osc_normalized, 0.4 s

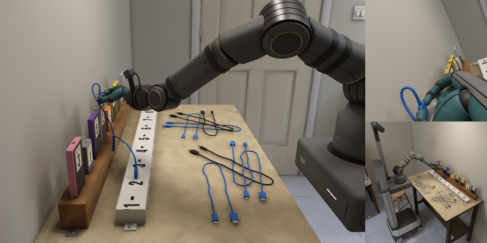R 692 -202 999, 96 -5 -27, -4 -100 5, 2, tips 15 28 91, 16 48 92, 6 38 53. Base. Camera 502 697 1243, -4 -94 -33, -100 4 1

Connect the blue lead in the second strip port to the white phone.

[0.006, 0.003, 0.004, 0.016, 0.079, -0.001, 1.00, 0.000, 0.000, 0.000, 0.000, 0.000, 0.000, 0.000, 0.000, 0.000, 0.000, 0.000, 0.000]
